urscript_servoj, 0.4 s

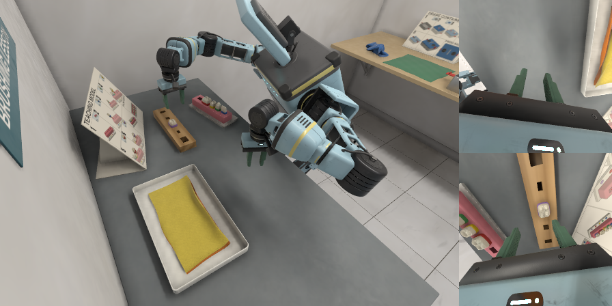R joints 136 17 -91 71 100 -97 -54, 598 -96 144, 0 -1 -100, 95 32 0, 65. L joints 146 76 -94 131 -74 100 -44, 372 331 133, 1 0 -100, 98 -18 1, 35. Torso joints 324. Base. Camera 654 864 751, -23 -68 -70, -96 29 4
servoj([2.3649, 0.3048, -1.5841, 1.2381, 1.7530, -1.6988, -0.9509]) # right
rq_move(104) # right
servoj([2.5493, 1.3192, -1.6438, 2.2881, -1.2866, 1.7449, -0.7638]) # left
rq_move(175) # left
set_torso([0.324])
set_base([0.000, 0.000, 0.0000])

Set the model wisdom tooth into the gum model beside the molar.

servoj([2.3031, 0.2377, -1.6450, 1.1328, 1.7232, -1.6056, -0.9748]) # right
servoj([2.5497, 1.3209, -1.6432, 2.2881, -1.2855, 1.7448, -0.7651]) # left
